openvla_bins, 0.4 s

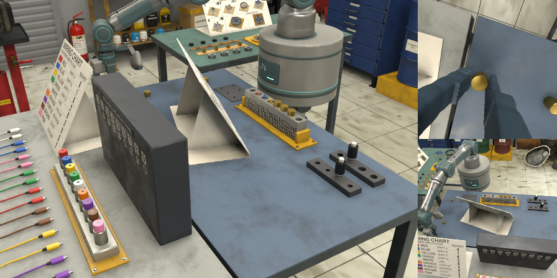R -375 -173 1702, 3 87 50, 88 -26 40, 25. Base. Camera 726, -2 -87 -50

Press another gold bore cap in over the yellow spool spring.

129 123 126 128 128 128 1 128 128 128
